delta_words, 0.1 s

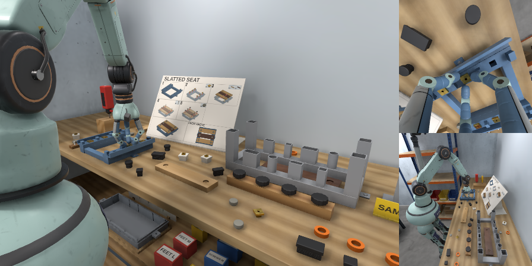R -267 302 852, 0 100 0, -98 0 19, 23, tips 0 -21 146, 17 10 146, -16 9 146. Base. Camera 354, 0 30 95, 100 2 0

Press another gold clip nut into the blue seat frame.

R right 8 up 7 near 8 cw 1 open 20t500493501i507504501m489507502 B500500500
